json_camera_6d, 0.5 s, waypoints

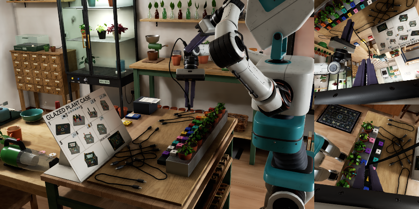R 147 1 1520, -6 99 -15, -97 -3 23, 11. L 133 -231 1360, -53 46 71, -71 22 -67, 4. Base. Camera 721, -3 -94 -33
{"right": {"position": [0.147, 0.001, 1.520], "rotation": [-0.223, -0.160, -0.962, -0.973, -0.026, 0.230], "gripper": 0.011}, "left": {"position": [0.133, -0.231, 1.360], "rotation": [0.460, 0.863, -0.208, -0.709, 0.217, -0.670], "gripper": 0.004}, "base": [0.000, 0.000, 0.000]}

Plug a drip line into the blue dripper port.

{"right": {"position": [0.151, 0.064, 1.524], "rotation": [-0.209, -0.189, -0.960, -0.974, -0.047, 0.221], "gripper": 0.000}, "left": {"position": [0.072, -0.148, 1.389], "rotation": [0.461, 0.886, -0.047, -0.523, 0.228, -0.821], "gripper": 0.000}, "base": [0.000, 0.000, 0.000]}
